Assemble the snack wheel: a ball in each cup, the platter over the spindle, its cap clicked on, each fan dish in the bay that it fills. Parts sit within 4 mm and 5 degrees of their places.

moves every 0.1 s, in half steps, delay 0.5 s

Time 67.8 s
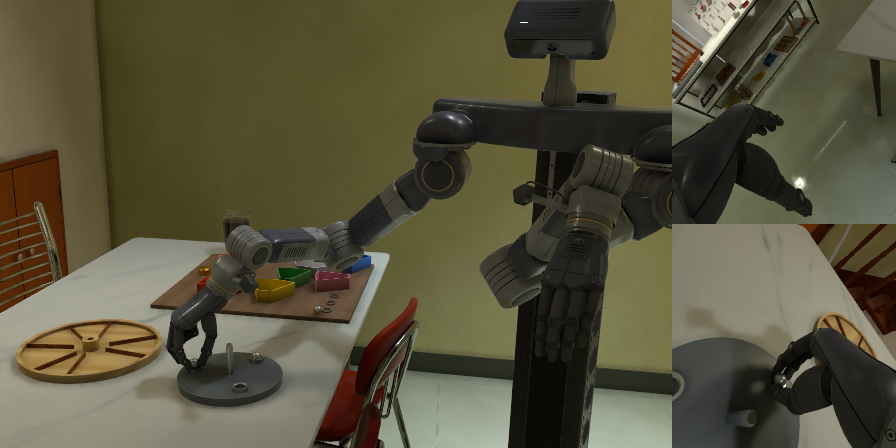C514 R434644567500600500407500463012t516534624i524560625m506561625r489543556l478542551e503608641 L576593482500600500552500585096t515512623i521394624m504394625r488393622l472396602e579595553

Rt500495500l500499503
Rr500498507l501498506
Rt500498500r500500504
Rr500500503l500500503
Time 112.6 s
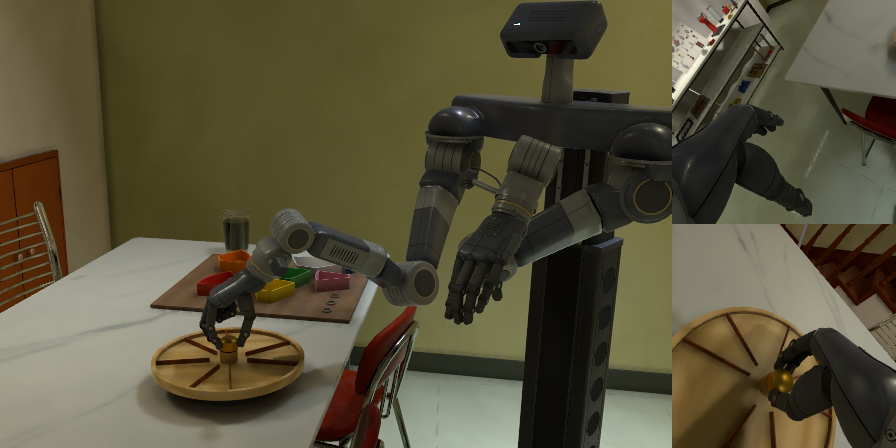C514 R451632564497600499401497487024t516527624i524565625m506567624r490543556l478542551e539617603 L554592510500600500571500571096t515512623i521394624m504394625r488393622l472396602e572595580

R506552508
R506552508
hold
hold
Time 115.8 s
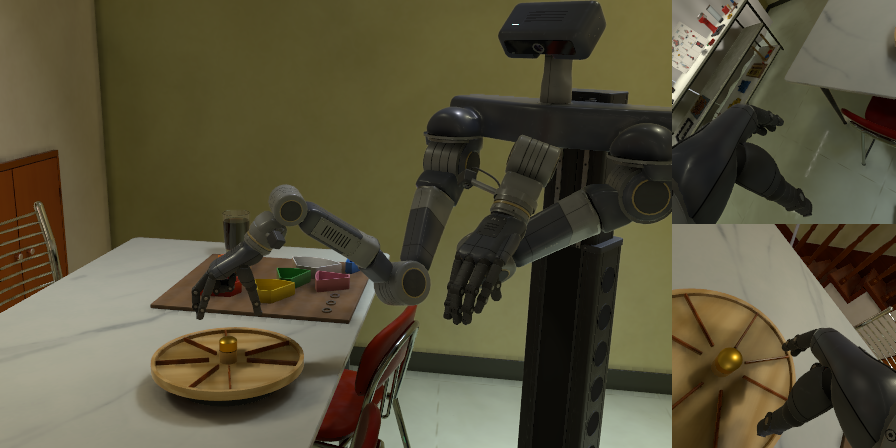C514 R448624587498600503401499485096t515491624i524602625m506603625r490540564l479539559e535619609 L554592510500600500571500571096t515512623i521394624m504394625r488393622l472396602e572595580

R488498602
R488498602504498500500
R490498600506498502500
R490498600506498502500
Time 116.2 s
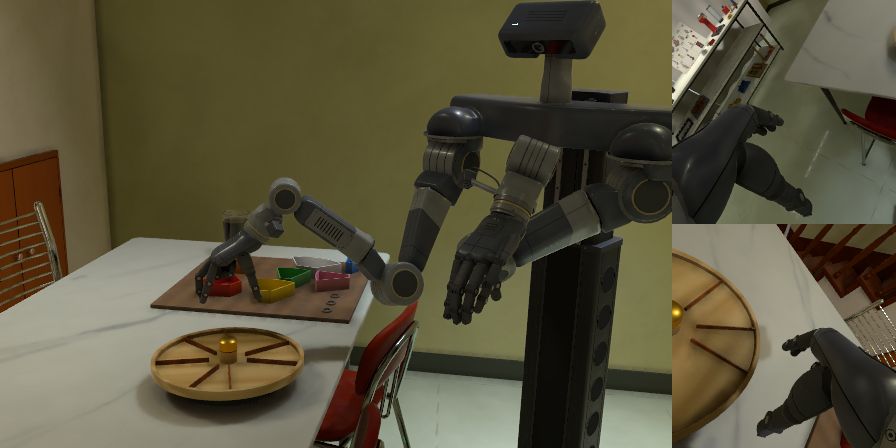C514 R446625610498600506401499484096t515491624i524603625m506603625r490540566l479539559e532621615 L554592510500600500571500571096t515512623i521394624m504394625r488393622l472396602e572595580

R490498602
R490498602504498500500
R490498602506498502500
R490500600
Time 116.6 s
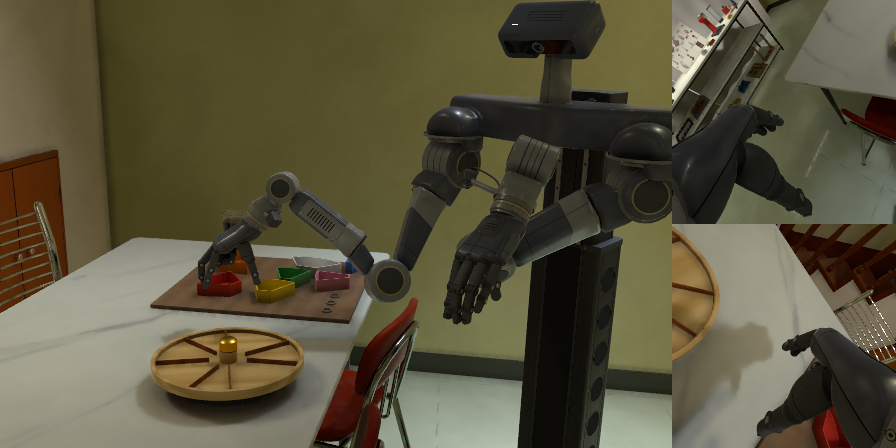C514 R443624633497599510402499482096t515491624i524603625m506603625r490540566l479539559e527621622 L553592510500600500571500571096t515512623i521394624m504394625r488393622l472396602e572595580

R488498600504498502500
R488498602506498502500
R490498602506498502500e465476541
R490498602
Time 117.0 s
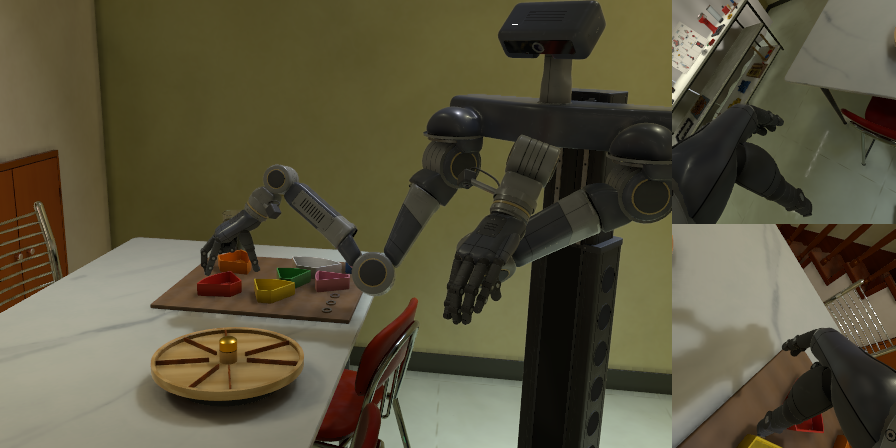C514 R440625656497599513402500480096t515491624i524603625m506603625r490540566l479539559e520618629 L553592510500600500571500571096t515512623i521394624m504394625r488393622l472396602e572595580

R490498600504498502500
R490498602506498502500
R490498600506498502500
R490502600
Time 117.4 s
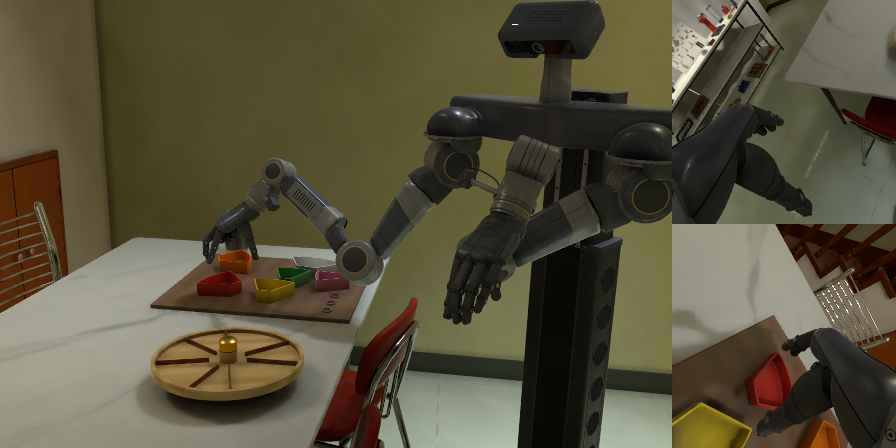C514 R437625679496599517402499479096t515491624i524603625m506603625r490540566l479539559e512614639 L553592510500600500571500571096t515512623i521394624m504394625r488393622l472396602e572595579

R492514598504500502500
R492524592506498502500
R493528574
R495524554504500502500
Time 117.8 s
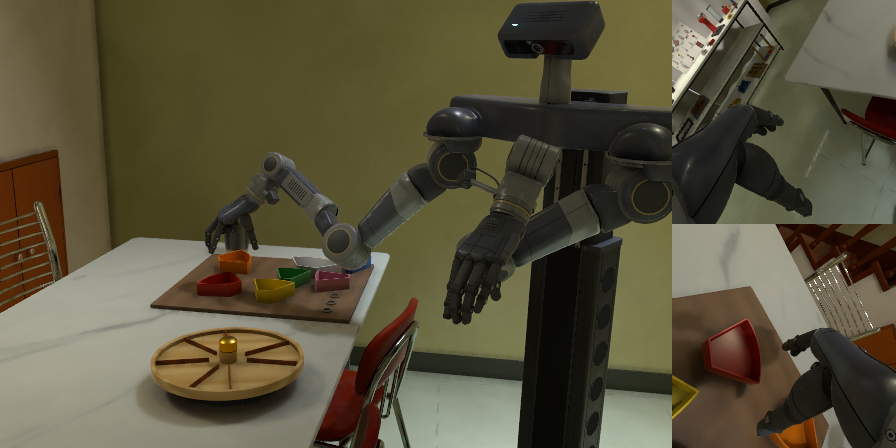C514 R434625702495598520403500477096t515491624i524603625m506603625r490540566l479539559e506607652 L553592510500600500571500571096t515512623i521394624m504394625r488393622l472396602e572595579

R497514530
R500502512
R502498504
hold
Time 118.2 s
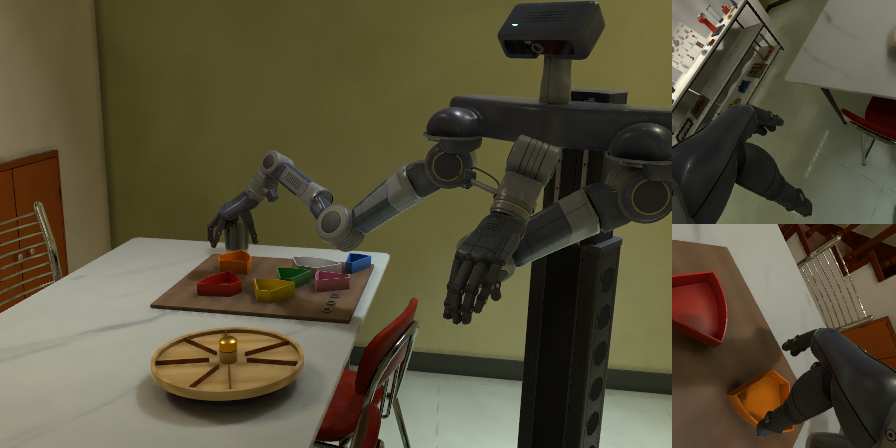C514 R432629724494597523403500476096t515491624i524603625m506603625r490540566l479539559e504601666 L553592510500600500571500571096t515512623i521394624m504394625r488393622l472396602e572595579

R504498500
hold
hold
R502502500500498500500
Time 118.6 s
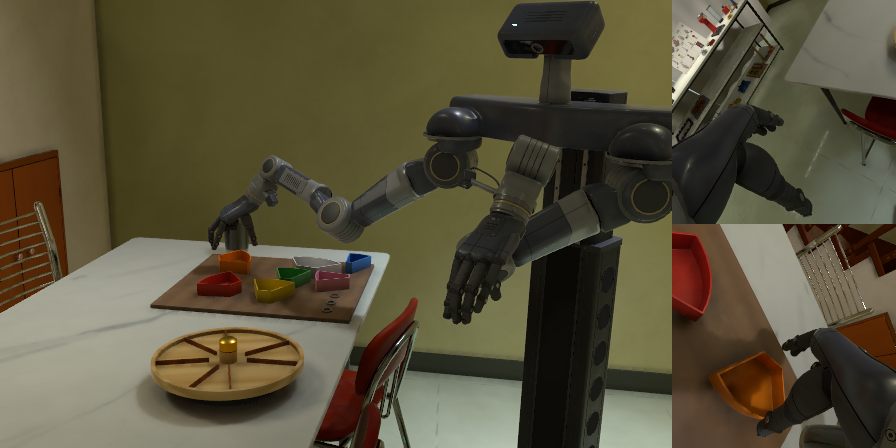C514 R431632730494597524403500476096t515491624i524603625m506603625r490540566l479539559e504599669 L553592510500600500571500571096t515512623i521394624m504394625r488393622l472396602e572595579

R502510500
R504520500
R504530500
R504534500
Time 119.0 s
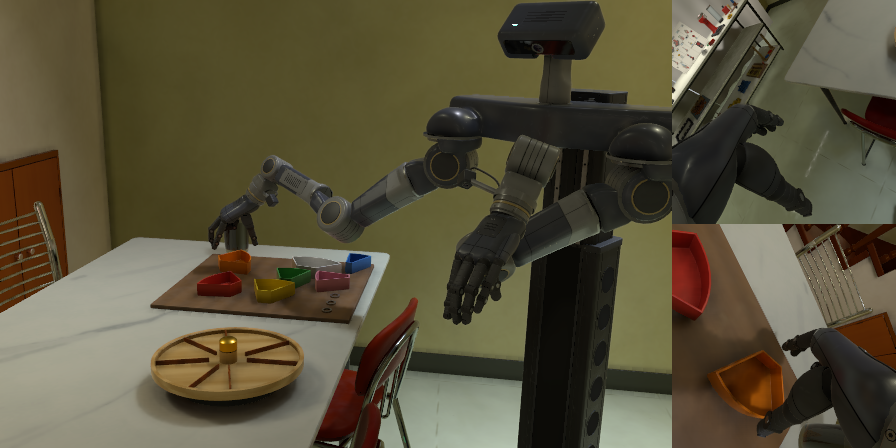C514 R431632730494597524403500476096t515491624i524603625m506603625r490540566l479539559e504600669 L553592510500600500571500571096t515512623i521394624m504394625r488393622l472396602e572595579

R502532500
R502524500
R504514500
hold
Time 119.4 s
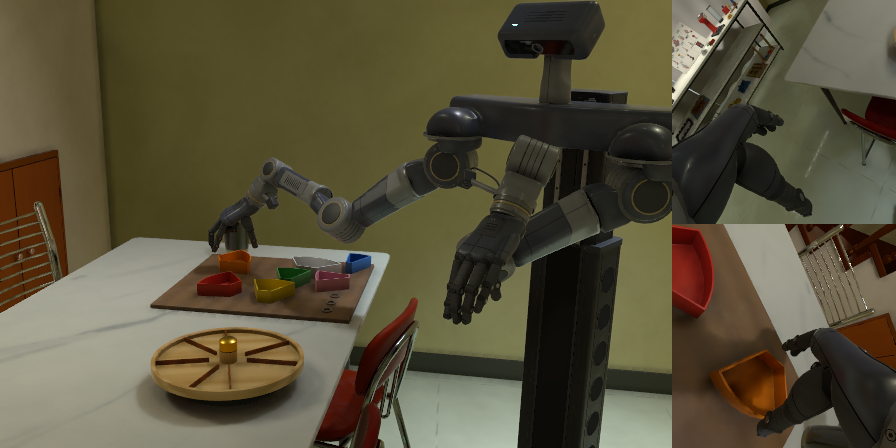C514 R431636730494597524403500475096t515491624i524603625m506603625r490540566l479539559e505601669 L553592510500600500571500571096t515512623i521394624m504394625r488393622l472396602e572595579

hold
hold
R502498500
hold
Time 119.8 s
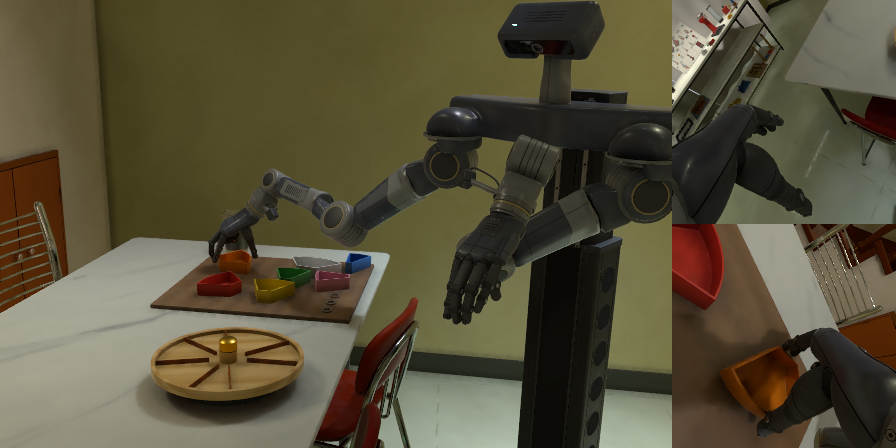C514 R431642730494597524403500475096t515491624i524603625m506603625r490540566l479539559e507603669 L553592510500600500571500571096t515512623i521394624m504394625r488393622l472396602e572595579

Rt500509500i500493500m500492500
Rt500512500i500489500m500488500
Rt500511500i500490500m500488500
Rt500502501i500502500m500502500
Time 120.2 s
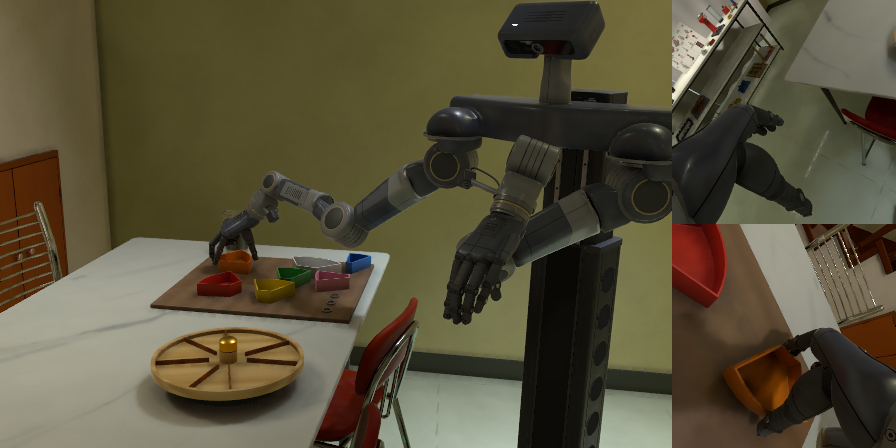C514 R431643730494597524403500475096t515491624i524603625m506603625r490540566l479539559e507603669 L554592510500600500571500571096t515512623i521394624m504394625r488393622l472396602e572595579

Rt500508502i500500501m500499500r500500498l500501498
Rt500515503i499496502m500496500r500500497l501500497
R504494500i499493502m500494500
R504488500t500515501i499490501m500491500r500500497l501500497
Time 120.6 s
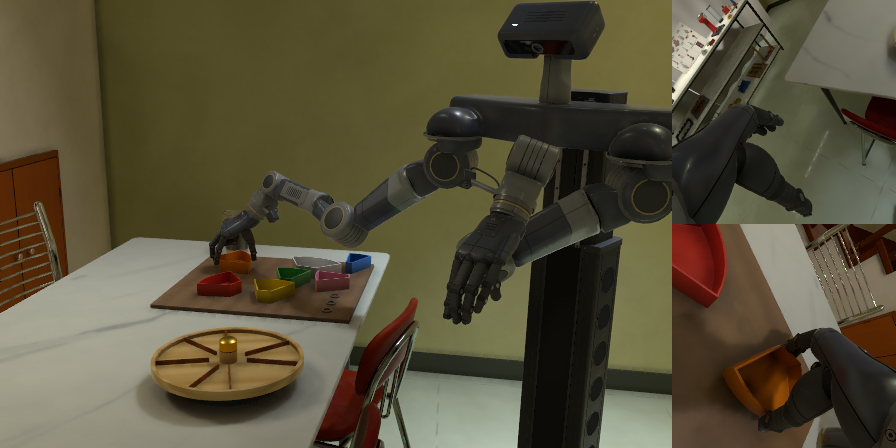C514 R431643730494597524403500475085t515496624i524596625m506597625r490540566l479539559e507603669 L553592510500600500571500571096t515512623i521394624m504394625r488393622l472396602e572595579

R502478500r500500497
R502468500l500500498
R502466500t501515501i500493501r500500497l500500498
R502474498
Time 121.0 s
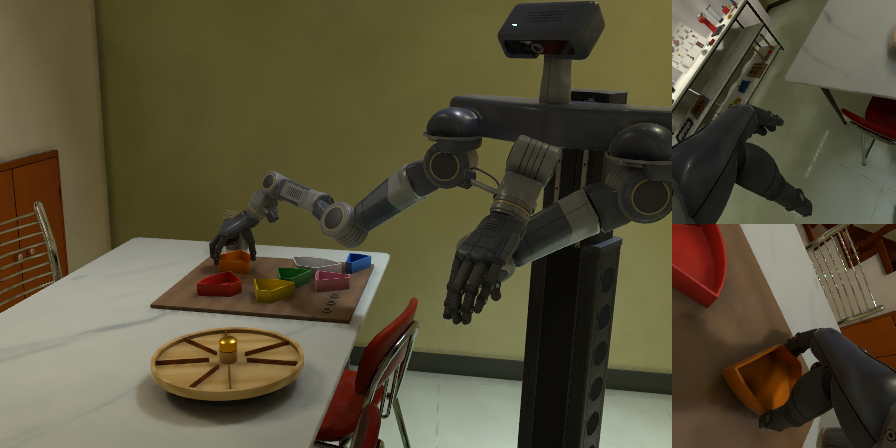C514 R431643730494597524403500475085t515499625i524599626m506598625r490540564l479539557e507603669 L553592510500600500571500571096t515512623i521394624m504394625r488393622l472396602e572595579

R502484498m500493500r500501497l500501498
hold
R504496500
Rr500501499l500501499
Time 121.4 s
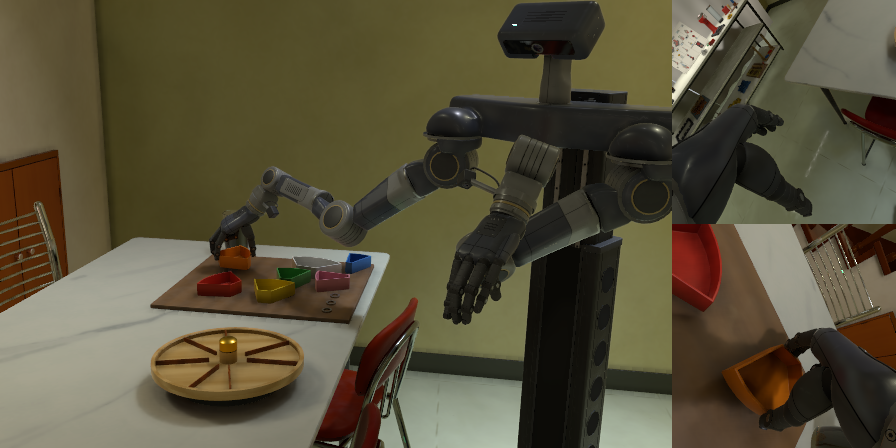C514 R431638730494597524403500475084t515498625i523597626m506597625r490540561l479539555e506601669 L553592510500600500571500571096t515512623i521394624m504394625r488393622l472396602e572595579

hold
hold
Rr499501499l500501499
hold
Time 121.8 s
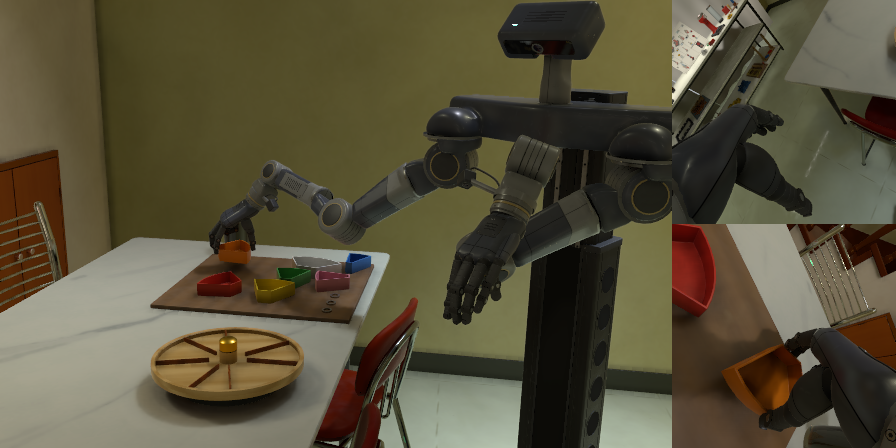C514 R431635730494597524403500475084t515498625i524597626m506597625r490541558l479540552e505601669 L553592510500600500571500571096t515512623i521394624m504394625r488393622l472396602e572595579

R504498498
hold
hold
hold
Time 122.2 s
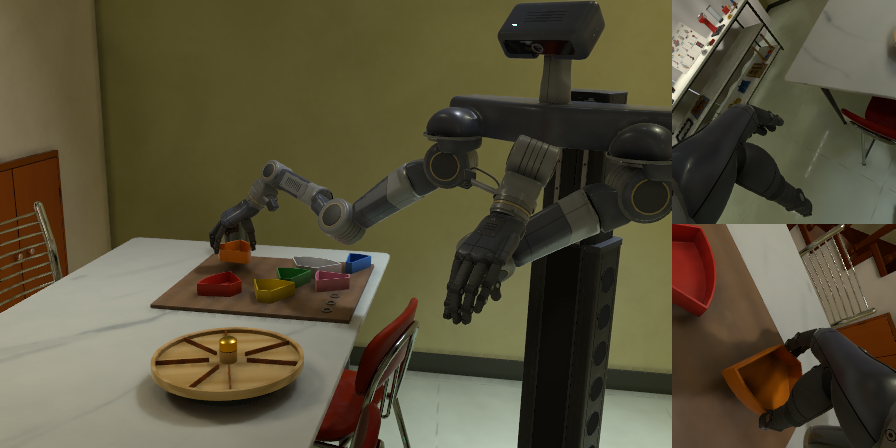C514 R431635730494597524403500475084t515498625i524597626m506597625r490541557l478541552e505601669 L553592510500600500571500571096t515512623i521394624m504394625r488393622l472396602e572595579

R506488490500498500500e494496490
R508476478500496500500
R511466456500492500500
R517462436500488500500
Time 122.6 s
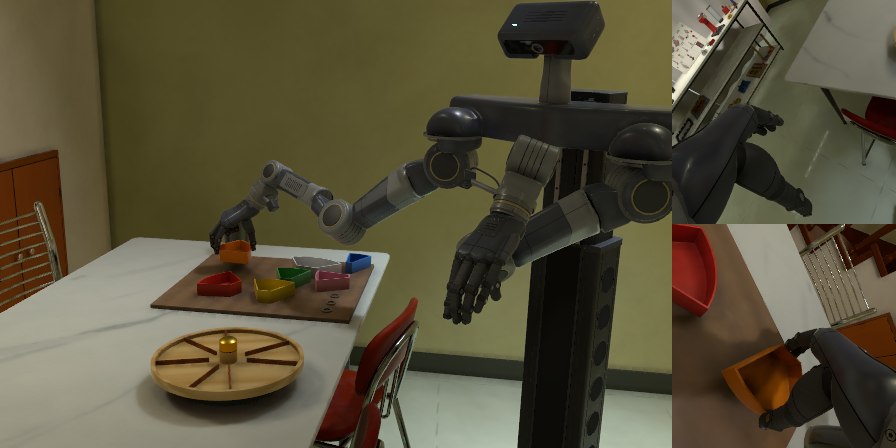C514 R431635730494597524403500475084t515498625i524597626m506597625r490542556l478542551e505601669 L553592510500600500571500571096t515512623i521394624m504394625r488393622l472396602e572595579

R521472418500486500500
R522486406500482500500
R524494400500480500500
R524498400500482498500
